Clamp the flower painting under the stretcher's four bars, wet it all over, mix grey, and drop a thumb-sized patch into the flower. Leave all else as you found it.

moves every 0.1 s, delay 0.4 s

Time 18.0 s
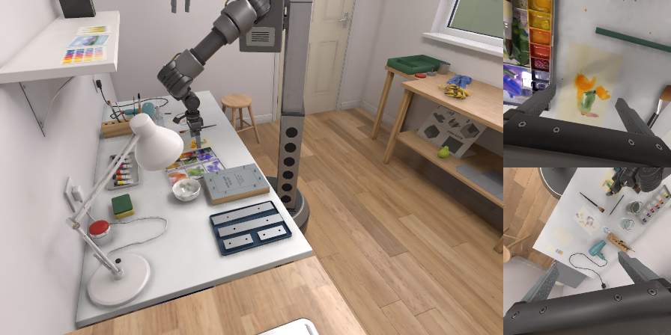C535 R415555651484599496467490406110e462460701 L430691571500600500460500592110e430591517

L500501500500500500478
hold
hold
L500501501
hold
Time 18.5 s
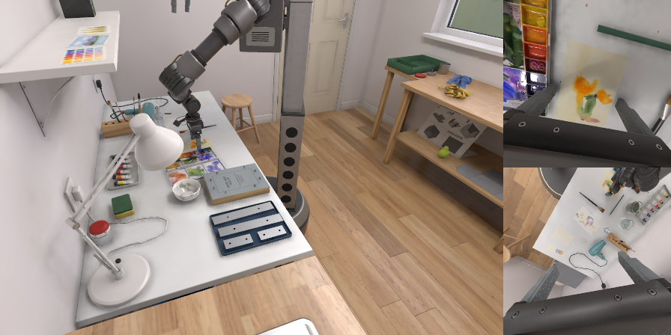C535 R415555651484599495467490406110e462460701 L430694571500600500460500592110e431593517

hold
hold
hold
L501491500
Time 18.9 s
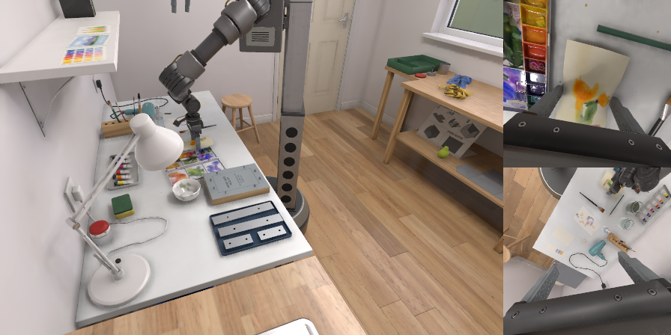C535 R414555651484599495467490406110e462460701 L430694571500600500460500592089e431593517

L501481500
L500469500
L502463496
L511464483500501500500
L522472467
L530481455500501499500
